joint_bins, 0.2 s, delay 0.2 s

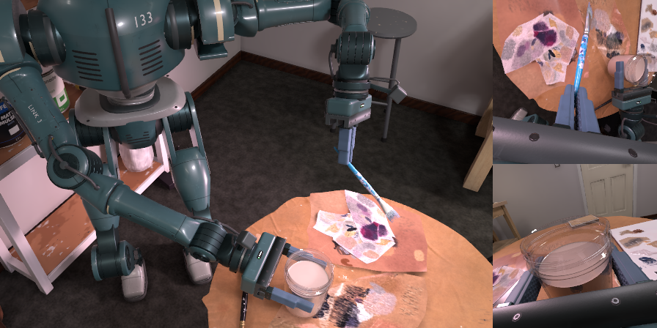R joints 55 -17 -77 36 -114 -9 -14, 605 264 70, 62 78 -9, 78 -62 0, 79. L joints 48 91 -40 118 -90 73 -114, 421 396 188, 40 -12 -91, 54 -77 34, 4. Torso joints 299. Camera 963 26 746, -70 21 -68, 28 96 1

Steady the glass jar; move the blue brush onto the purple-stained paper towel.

128 128 128 128 128 128 128 174 120 149 100 136 112 83 102 0 128
